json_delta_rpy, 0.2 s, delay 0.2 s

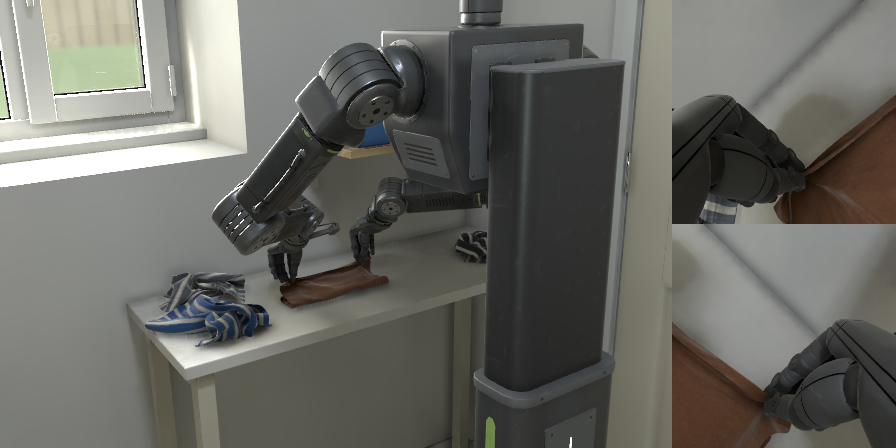R 557 -103 847, 5 0 -100, 100 3 5, 0, tips 13 35 105, 18 42 106, 3 40 106, -10 38 102, -23 40 92. L 557 85 845, 5 -2 -100, -100 5 -5, 0, tips 14 -35 105, 18 -44 106, 2 -39 105, -10 -38 102, -23 -40 92. Base. Camera -798 792 1420, 82 -50 -29, -53 -85 -3

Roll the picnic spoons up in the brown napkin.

{"right": {"position": {"x": 0.6, "y": -0.2, "z": -6.2}, "rotation": {"roll": -0.3, "pitch": 0.7, "yaw": 0.0}}, "left": {"position": {"x": 0.3, "y": 0.0, "z": -6.5}, "rotation": {"roll": -0.1, "pitch": 0.9, "yaw": 0.1}}}
